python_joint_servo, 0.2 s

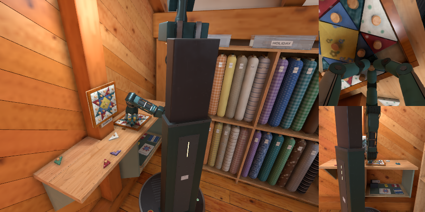R joints -68 -2 120 -42 -100 -114, 261 252 36, 6 6 -100, -98 18 -4, 9, tips 0 -13 151, 10 6 151, -11 7 151. Torso joints 682. Base. Camera -746 324 635, 87 -25 -42, -27 -96 1
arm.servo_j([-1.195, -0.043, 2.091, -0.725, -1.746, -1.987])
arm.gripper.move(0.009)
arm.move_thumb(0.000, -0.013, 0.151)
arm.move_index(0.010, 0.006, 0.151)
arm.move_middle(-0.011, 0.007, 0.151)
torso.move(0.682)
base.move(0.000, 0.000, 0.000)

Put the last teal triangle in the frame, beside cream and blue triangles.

arm.servo_j([-1.195, -0.048, 2.081, -0.723, -1.734, -1.975])
arm.gripper.move(0.000)
arm.move_thumb(-0.001, -0.004, 0.146)
arm.move_index(0.005, 0.003, 0.148)
arm.move_middle(-0.001, -0.003, 0.144)
